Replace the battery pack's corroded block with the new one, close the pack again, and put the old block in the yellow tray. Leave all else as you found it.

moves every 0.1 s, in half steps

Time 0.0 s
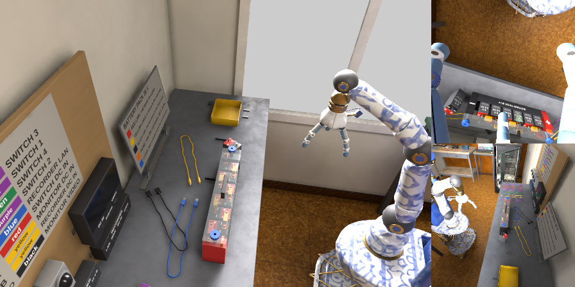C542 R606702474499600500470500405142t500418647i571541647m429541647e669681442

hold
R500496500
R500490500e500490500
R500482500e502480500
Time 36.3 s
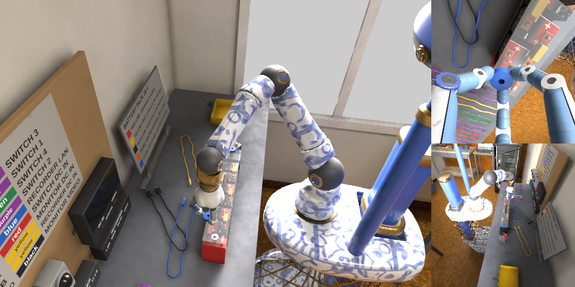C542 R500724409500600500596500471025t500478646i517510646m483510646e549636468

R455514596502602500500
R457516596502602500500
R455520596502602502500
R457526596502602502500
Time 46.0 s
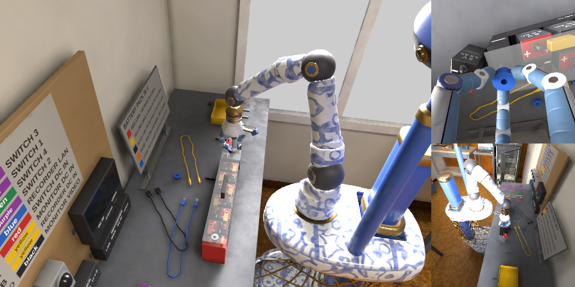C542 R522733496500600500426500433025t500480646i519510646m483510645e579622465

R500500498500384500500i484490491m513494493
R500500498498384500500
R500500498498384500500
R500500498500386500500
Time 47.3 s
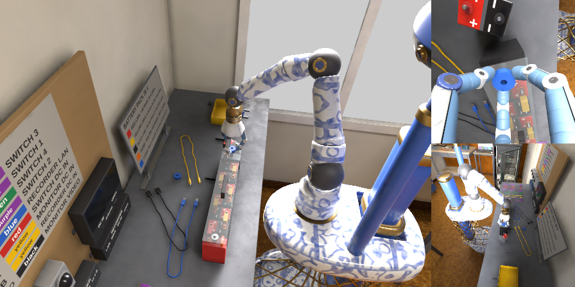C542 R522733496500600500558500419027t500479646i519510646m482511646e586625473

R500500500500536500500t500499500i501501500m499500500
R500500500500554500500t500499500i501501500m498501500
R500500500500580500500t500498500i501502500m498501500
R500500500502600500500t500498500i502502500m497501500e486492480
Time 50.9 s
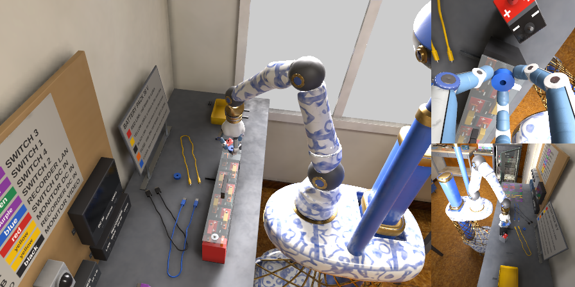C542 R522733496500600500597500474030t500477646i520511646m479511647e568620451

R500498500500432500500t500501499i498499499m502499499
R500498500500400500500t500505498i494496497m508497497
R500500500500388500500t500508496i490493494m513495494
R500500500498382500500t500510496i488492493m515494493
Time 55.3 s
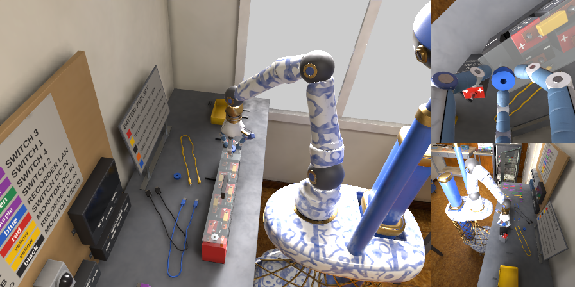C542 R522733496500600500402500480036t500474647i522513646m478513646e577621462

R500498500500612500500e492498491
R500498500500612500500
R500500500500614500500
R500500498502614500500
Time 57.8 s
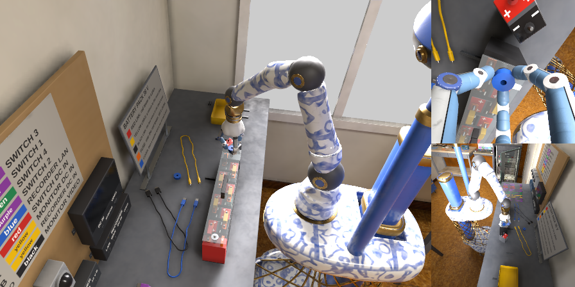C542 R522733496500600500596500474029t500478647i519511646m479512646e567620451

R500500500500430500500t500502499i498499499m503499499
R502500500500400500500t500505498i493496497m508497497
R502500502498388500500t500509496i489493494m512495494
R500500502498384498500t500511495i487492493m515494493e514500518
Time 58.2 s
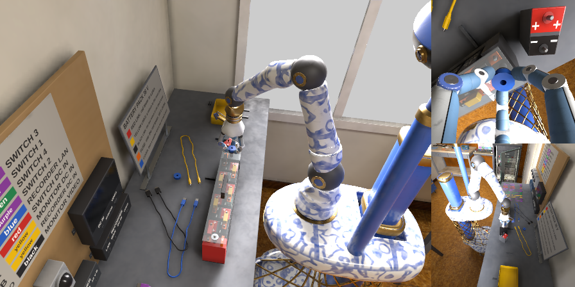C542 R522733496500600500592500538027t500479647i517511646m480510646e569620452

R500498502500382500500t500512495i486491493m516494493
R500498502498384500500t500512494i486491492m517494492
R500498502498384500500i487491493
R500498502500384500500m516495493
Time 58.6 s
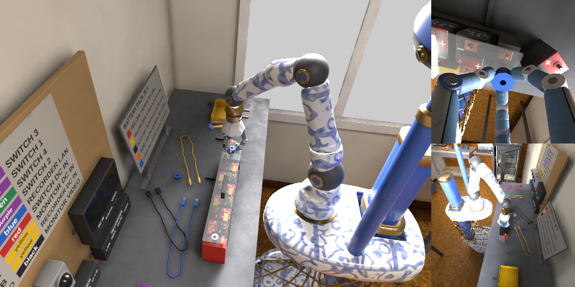C542 R522733496500600500530500596025t500480646i517510646m481509646e571620455

R500498502500384500500
R500498502498384500500
R500498502498386500500
R500498502498384500500
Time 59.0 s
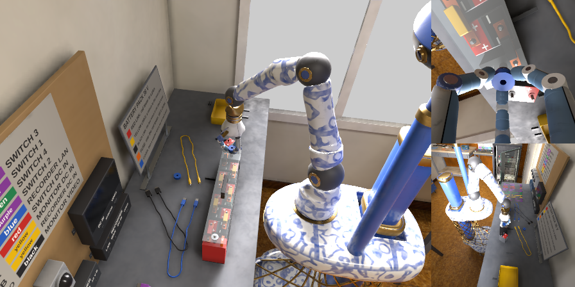C542 R522733496500600500447500584025t500480646i518510646m481509646e573620457

R498498502500382500500e514502518
R498498502500384500500
R498498502498384500500
R498498500498386500500
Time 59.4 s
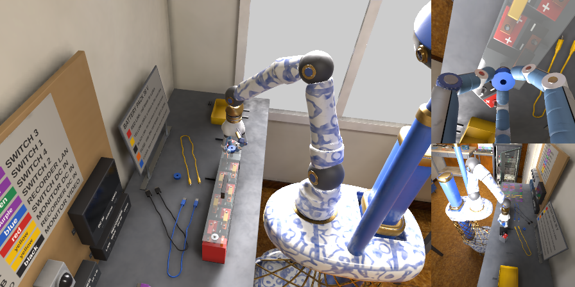C542 R522733496500600500401500513025t500480646i518509646m482510645e576621461

R498498500500384500500
R498498500500384500500
R498498500500384500500e516506521
R498500500498382500500i484492492m515496493
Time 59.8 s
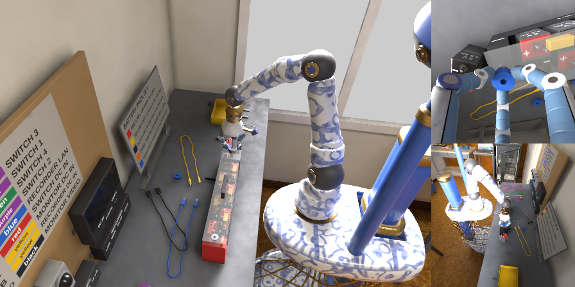C542 R522733496500600500426500433025t500480646i518509646m482510645e579621464

R500500500498382500500
R500498500500382500500
R500500498500384500500
R500500500500388500500
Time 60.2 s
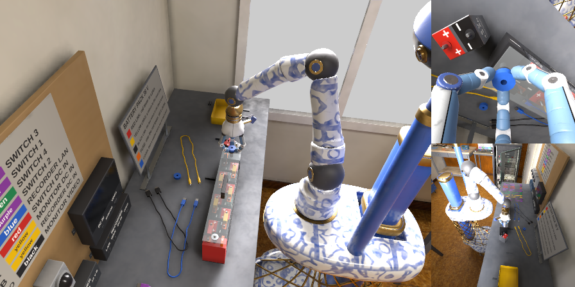C542 R522733496500600500505500400025t500480646i518510646m482511645e582623469

R500498500498400500500
R500500500498418500500
R500500500500450500500e513508516
hold
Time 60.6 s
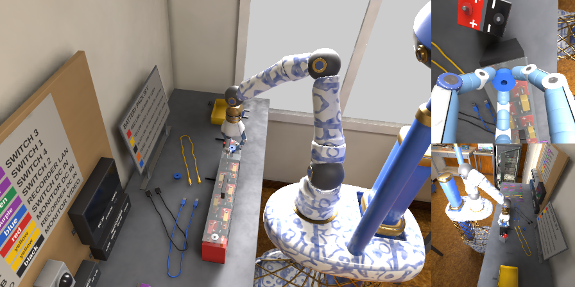C542 R522732496500600500560500420025t500480646i518510646m482511646e586625473

Rt500507497i489494495m510497496
hold
R500500500500502500500t500505498i491496496m508498497
R500500500500510500500t500502499i497498499m503499499
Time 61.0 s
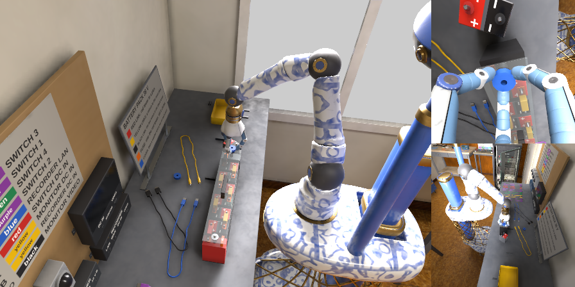C542 R522733496500600500559500420026t500480646i519510646m482511646e586625473

R500500500500520500500t500499500i501500500m499500500
R500500500500536500500t500499500i501501500m499500500
R500500500500554500500t500499500i501501500m498501500
R500500500502578500500t500498500i501502500m498501500
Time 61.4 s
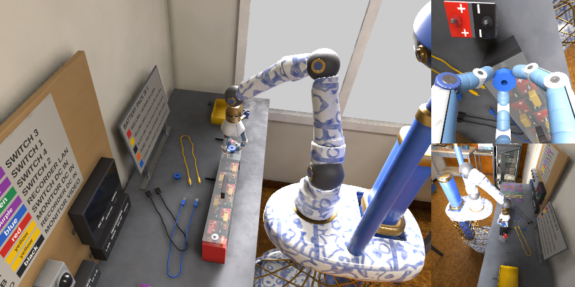C542 R522733496500600500530500405030t500478646i521511646m480512646e584624471

R500498500502600500500
R500498498502612500500
R500498500500614500500t500499500i501501500
R500500500500612500500t500498500m499500500
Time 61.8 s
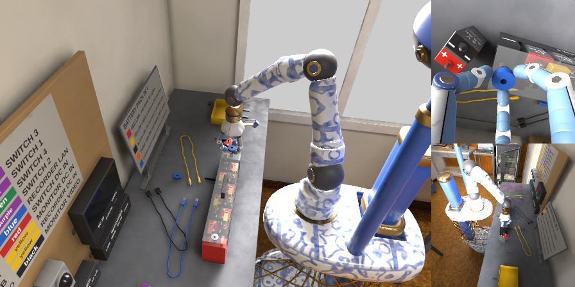C542 R522732496500600500451500413033t500476646i522512646m479513646e580622466

R500500500502612500500
R500500500502614500500t500498500
R500500500500612500500
R500498500500612500500m499501501e492496489
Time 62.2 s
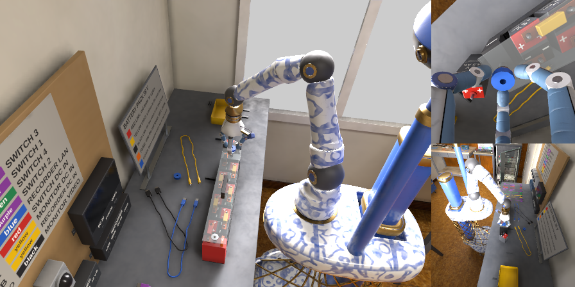C542 R522733496500600499402500480036t500474646i522513647m478513646e577621462

R500498500502612500500
R502500500502614500500
R502500500502614500500
R500500500500612500500
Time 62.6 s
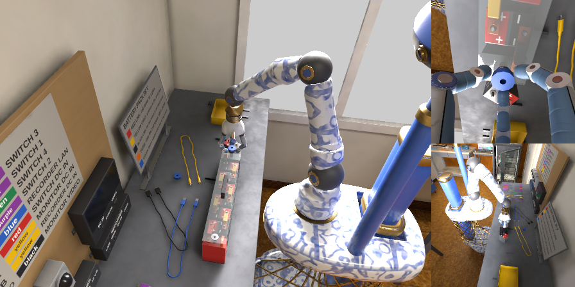C542 R522732496500600500420500560037t500474646i522513647m477514647e575620459

R500500500500612500500
R500498502502614500500
R500498500502612500500
R500500500502612500500e497500493
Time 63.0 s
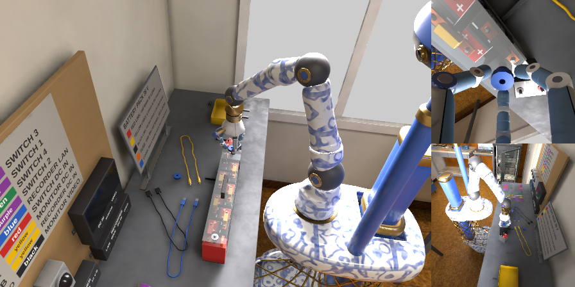C542 R522732496500600500492500600037t500474646i522513647m477514647e572620456

R500500500502614500500
R500500500502614502500
R500500500502612502500
R500500500500612500500
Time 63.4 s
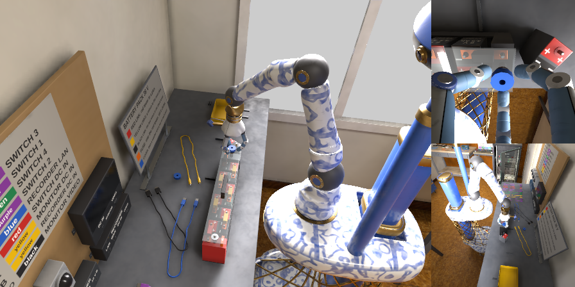C542 R522733496500600500570500571037t500474646i522513647m477514647e571620454

R500498500500612500500
R500500500502612500500
R500500500502612500500
R500500500500600500500
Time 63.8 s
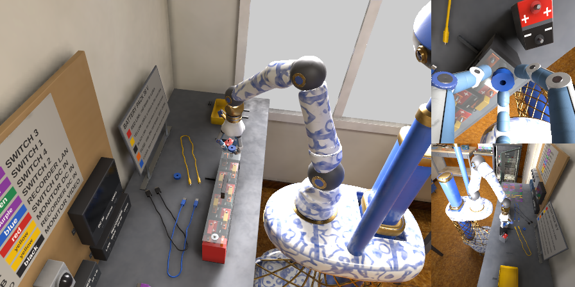C542 R522732496500600500600500496037t500474646i522513647m477514647e568620451

R500500500500580500500
R500500500502546500500
hold
R500498500500502500500
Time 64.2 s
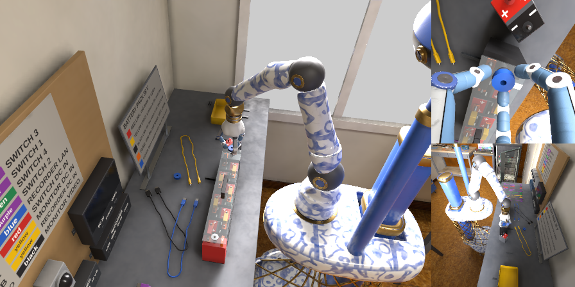C542 R522733496500600501595500468037t500474646i522513647m477514647e567620450

hold
Rt500502501i498499500m503498500
R500500500500498500500t500504501i496498500m505497500
R500500500500494500500t500504500i496498500m505497500
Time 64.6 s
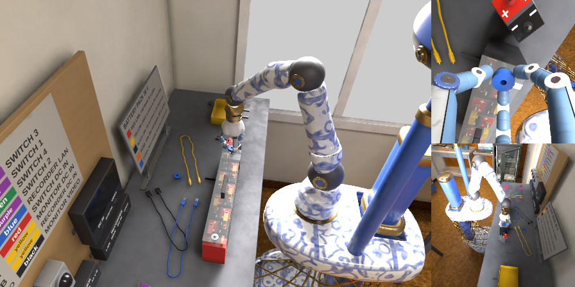C542 R522732496500600500595500469031t500476647i520512647m480512647e567620450

R502500500500482500500t500505500i496498500m504497500
R500500500500464500500t500503499i497498499m504497498
R500500500500430500500t500506497i493496496m509495495
R500500500498400500500t500508495i490493494m513495493e513498516
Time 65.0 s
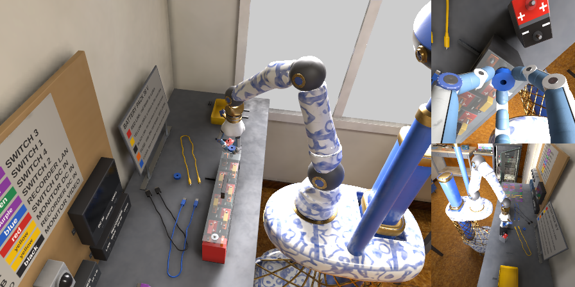C542 R522733496500600500600500508027t500479646i518511646m481509646e568620451

R500498502498386500500t500508496i490493494m514495494
R500498502500386500500t500509496i489492494m514495493
R500498502500382500500t500511496i488492494m516495493
R500496502498384500500t500511495i487491493m517495492
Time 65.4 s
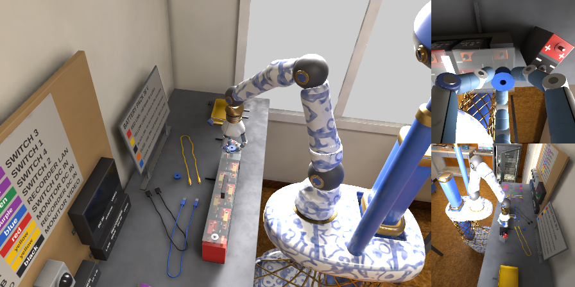C542 R522733496500600500559500581026t500479646i517510645m481509646e570620454

R500496502498384500500
R500496502500384500500
R498496502500384500500
R498496502498382500500
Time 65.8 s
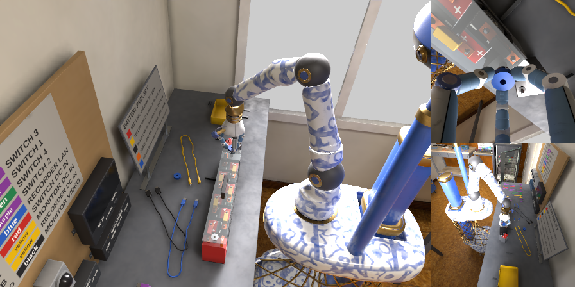C542 R522732496500600500476500597025t500479646i518510645m482509646e572620456

R498496502498384500500e515502515
R498496500498384500500
R500496500500386500500
R498496500500384500500
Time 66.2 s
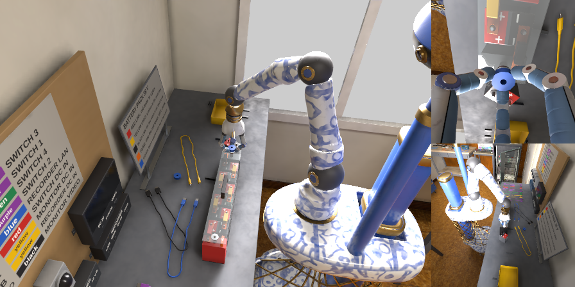C542 R522732496500600500410500544025t500479646i518509646m483510646e575620459

R500498500498384500500
R500500500498384500500
R500500500500384500500e514504520
R500498500500386500500
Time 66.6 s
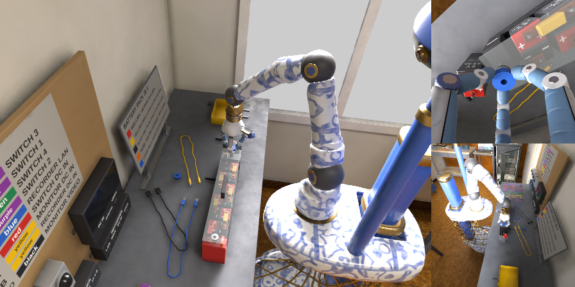C542 R522732496500600500409500460025t500480645i519509646m483510646e578621462

R500498500498386498500i484492492m514495493
R500500500498384498500
R500500500500384500500
R500500500500382502500
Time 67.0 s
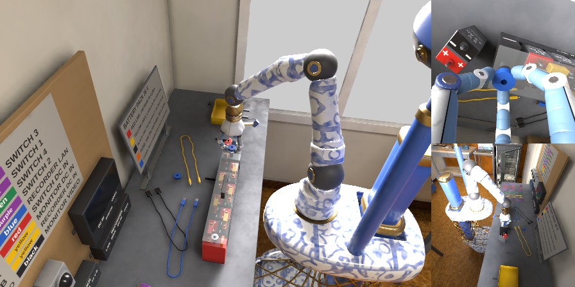C542 R522732496500600500472500404025t500480645i519510646m483510646e580622466

R500498498498384500500
R500498500498386500500e522512528
R500500500500398500500
R500500500500418500500
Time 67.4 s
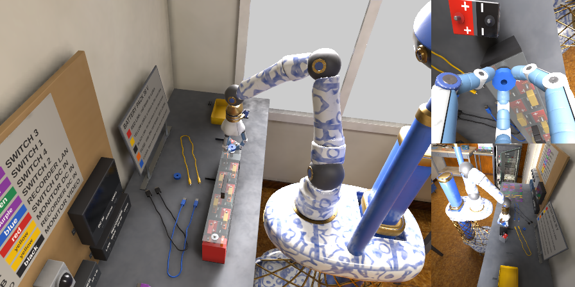C542 R522732496500600500549500413025t500480645i519510646m483510646e584624470

R500500500500450500500
Ri484493492
Rt500508497i486494494m512496495
Rt500506498i489496495m509497497
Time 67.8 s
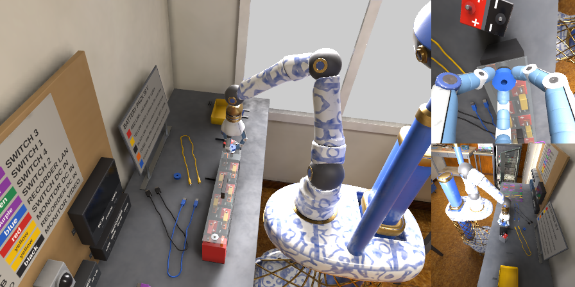C542 R522732496500600501561500421026t500480645i519510646m483511646e586624472

R500496500i488495495
R500482500m510497496
R501468504500504500500
R505464527500516500500
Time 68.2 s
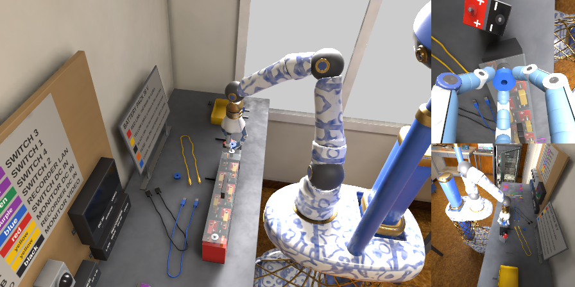C542 R522727497500600501558501419026t500480645i518511646m482511646e586623470

R511472555500532500500
R515492579500546500500
R517510590500554500500
R518524594500558500500t500507497i488494494m512496495
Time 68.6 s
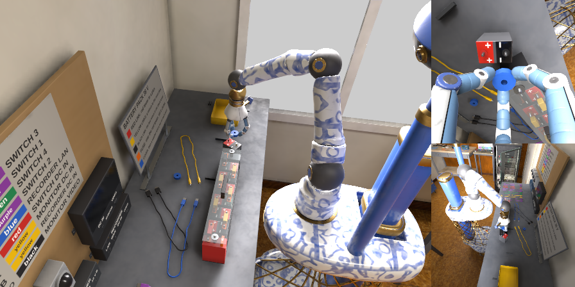C542 R525726515500600500526500404026t500480645i518511646m482511646e587626474

R518534594502560500500t500508497i486493493m513495494
R518536592502558500500t500509496i484492492m515494493
R518538592502558500500t500510496m516494493
R517544588502558500500
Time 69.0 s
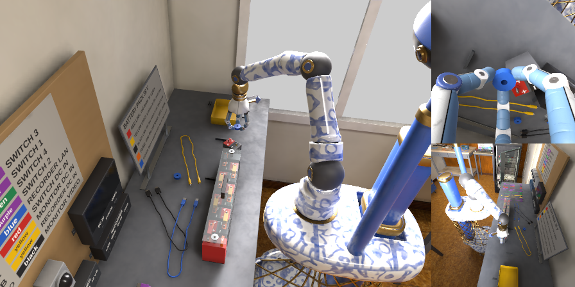C542 R529734535500600499483499402025t500480645i518511646m483511646e584634485

R516552582502558500500
R514568571504560499500m515494493
R511580557504558499500e480554545
R508582539502550500500
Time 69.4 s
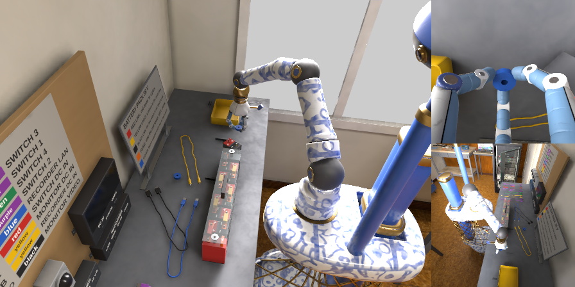C542 R532749549500600499443500418025t500481645i518511646m483511646e580645496

R505580527502542500500
R501570516502528500500
R499556506502512500500
R500544502502504502500
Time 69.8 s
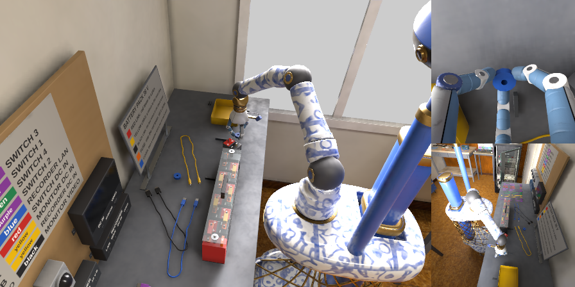C542 R532764552501600499429500429025t500481645i518511646m483511646e576655501

R502536500t501507497i485493493m513496495
R500520500t501505498i488494494m510497496
Ri487494494
R500502500i486494493m511496495
Rt501508497i485493493m513495495
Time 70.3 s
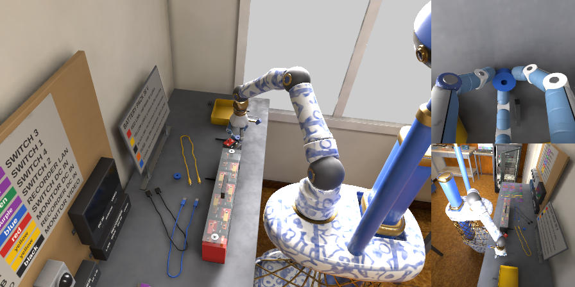C542 R533767552500600500429500429026t500480646i518511645m483511646e576657503

R500500500t501509496i483492492m514495494
Rt501509496
Rt501509496
Rt501509496i484493492
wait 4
Rt501508497i485493493
R500500500498500500500t500504499i492497497m507497498
R500502500t500499500i499500500m500500501
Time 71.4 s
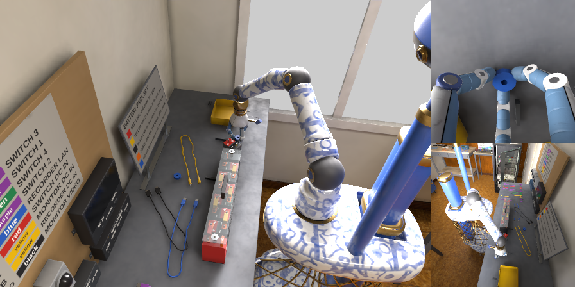C542 R533767552500600499429499429026t500480646i518511646m482511646e576657503

Ri501500500m499501500
R500502498502500500500t500498500i501501500m499501500
R500498498t500498500i502501500m498501499
R500492500t500497500i502502500m497502500
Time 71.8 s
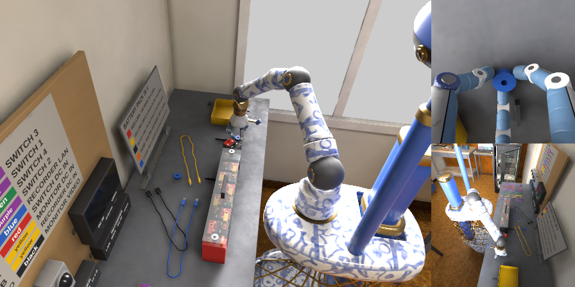C542 R533767552500600500429500429030t500478646i521512646m481512646e576657502

R500474500t500490500i508505500m491505500
R500450500t500485500i513507500m487507500
R500422498500502498500t500482501i516509501m484509501
R497404496500506498500t500481500i517509500m483509500
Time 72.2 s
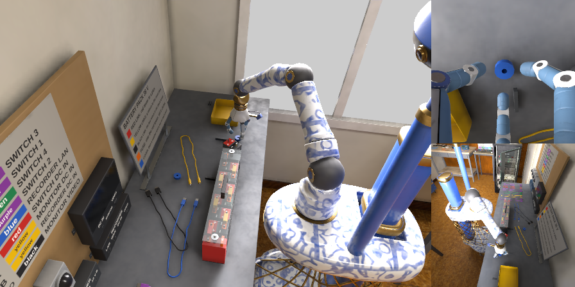C542 R533757552500600500429500430058t500463646i532519646m469518647e577651499

R494394489500514500500t500481500i517510500m483509500
R494396479500520500500t500482500i517510500m483509500
R485410454498524500500t500482500i517510500m483510500
R476428429498526500500t500486500i513507500m487508500
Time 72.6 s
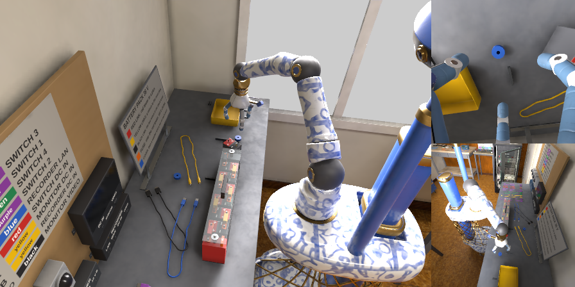C542 R531735547500600500420500440105t500440647i552530647m448530647e578639490

R471446412500524500500
R471458402500522500500
R472468399498524498500
R472476395498524498500
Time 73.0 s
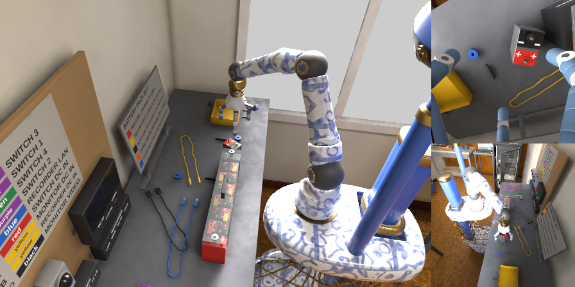C542 R525725526500600501410500456121t500432646i560534647m441534647e577627475

R475482393498524500500
R479486390498524500500
R483490391498522500500
R487490392498522500500
